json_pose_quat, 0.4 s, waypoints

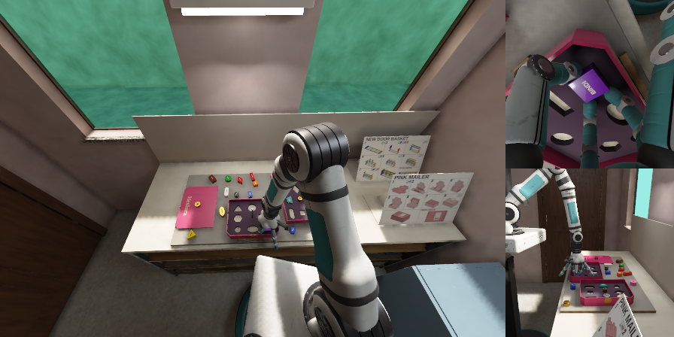R 376 195 51, 0 0 -100, -23 97 0, 39, tips 0 -28 147, 105 -33 137, 16 22 147, -16 22 147, -103 -34 137. Base. Camera 18 204 921, 64 13 -76, 20 -98 0
{"arm": {"position": [0.376, 0.195, 0.051], "rotation": [0.002, -0.116, 0.993, 0.001], "gripper": 0.039, "thumb": [0.000, -0.028, 0.147], "index": [0.105, -0.033, 0.137], "middle": [0.016, 0.022, 0.147], "ring": [-0.016, 0.022, 0.147], "little": [-0.103, -0.034, 0.137]}, "base": [0.000, 0.000, 0.000]}

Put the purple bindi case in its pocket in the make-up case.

{"arm": {"position": [0.377, 0.196, 0.075], "rotation": [0.001, -0.120, 0.993, 0.001], "gripper": 0.050, "thumb": [0.000, -0.034, 0.147], "index": [0.109, -0.035, 0.133], "middle": [0.019, 0.026, 0.147], "ring": [-0.019, 0.027, 0.147], "little": [-0.108, -0.036, 0.133]}}
